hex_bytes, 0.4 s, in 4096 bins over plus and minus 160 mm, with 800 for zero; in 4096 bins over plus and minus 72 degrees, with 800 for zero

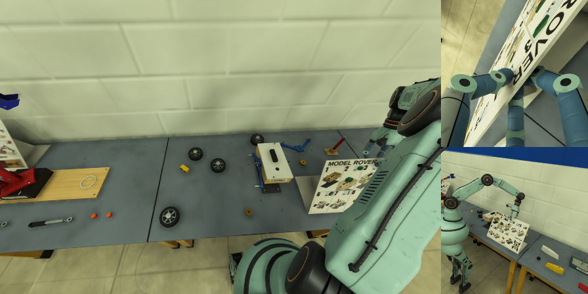R 630 513 329, 2 91 -42, -5 42 91, 0, tips 0 -10 145, 8 5 143, -3 4 145. Base. Camera 767, 0 78 62, 100 0 0

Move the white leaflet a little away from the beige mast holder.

80370080A7957F8801FFF800800800800800800800800800800800800
